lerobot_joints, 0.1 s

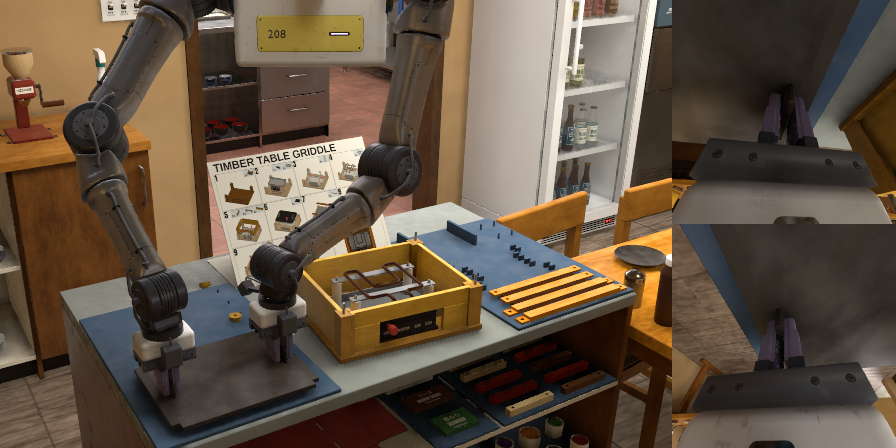R joints 46 28 -92 58 64 -52 9, 496 -249 44, 0 0 -100, -50 87 0, 6. L joints 17 -8 -48 58 8 -76 76, 388 -60 43, 0 0 -100, -50 87 0, 13. Torso joints 652. Base. Camera 1704 32 846, -92 1 -38, 1 100 0
{"right_j1.pos": 45.8, "right_j2.pos": 28.3, "right_j3.pos": -91.5, "right_j4.pos": 58.1, "right_j5.pos": 64.5, "right_j6.pos": -51.5, "right_j7.pos": 9.3, "right_grip.pos": 6, "left_j1.pos": 17.4, "left_j2.pos": -8.2, "left_j3.pos": -47.5, "left_j4.pos": 57.9, "left_j5.pos": 7.5, "left_j6.pos": -75.5, "left_j7.pos": 75.6, "left_grip.pos": 13, "t1.pos": 652.3, "forward.pos": 0.0, "left.pos": 0.0, "turn_left.pos": 0.0}

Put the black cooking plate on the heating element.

{"right_j1.pos": 45.8, "right_j2.pos": 28.3, "right_j3.pos": -91.5, "right_j4.pos": 58.1, "right_j5.pos": 64.5, "right_j6.pos": -51.5, "right_j7.pos": 9.3, "right_grip.pos": 0, "left_j1.pos": 17.4, "left_j2.pos": -8.2, "left_j3.pos": -47.5, "left_j4.pos": 57.9, "left_j5.pos": 7.5, "left_j6.pos": -75.5, "left_j7.pos": 75.6, "left_grip.pos": 0, "t1.pos": 652.3, "forward.pos": -0.1, "left.pos": 0.0, "turn_left.pos": 0.0}
